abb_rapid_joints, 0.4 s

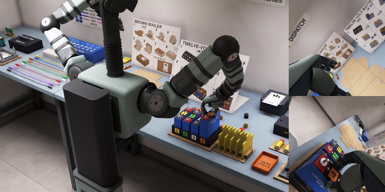R joints 150 32 -8 121 -14 -34 -104, 388 -224 144, 2 0 -100, 3 100 0, 34, tips 12 16 104, 20 62 105, 5 63 105, -8 37 47. L joints 170 60 50 103 84 -19 -53, 434 358 401, 0 0 -100, -100 0 0, 81, tips 13 10 103, 18 -89 104, 3 -89 105, -11 -90 102. Torso joints 740. Base. Camera -886 -959 1087, 65 57 -50, 63 -77 -6
T_ROB_R: MoveAbsJ [150.4,32.3,-7.5,121.1,-13.9,-33.8,-103.9], vmax, fine, tool0;
T_ROB_R: g_MoveTo 33.9;
T_ROB_R: Set_thumb [11.5,16.0,104.4];
T_ROB_R: Set_index [19.9,62.4,105.3];
T_ROB_R: Set_middle [4.6,62.8,105.4];
T_ROB_R: Set_ring [-8.5,36.6,46.7];
T_ROB_L: MoveAbsJ [170.0,59.8,50.3,103.2,84.3,-19.2,-52.9], vmax, fine, tool0;
T_ROB_L: g_MoveTo 80.6;
T_ROB_L: Set_thumb [12.6,10.3,103.3];
T_ROB_L: Set_index [17.7,-89.0,104.3];
T_ROB_L: Set_middle [3.4,-89.5,105.3];
T_ROB_L: Set_ring [-10.5,-90.1,102.1];
Set_torso [740.2];
Set_base [0.0,0.0,0.0];

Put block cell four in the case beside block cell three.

T_ROB_R: MoveAbsJ [149.9,32.3,-7.5,121.1,-14.0,-33.2,-104.3], vmax, fine, tool0;
T_ROB_R: g_MoveTo 19.1;
T_ROB_R: Set_thumb [15.5,48.0,93.4];
T_ROB_R: Set_index [18.7,45.3,100.3];
T_ROB_R: Set_middle [4.3,45.5,99.1];
T_ROB_R: Set_ring [-8.5,36.7,46.8];
T_ROB_L: MoveAbsJ [170.1,60.0,50.3,103.4,84.4,-19.2,-52.9], vmax, fine, tool0;
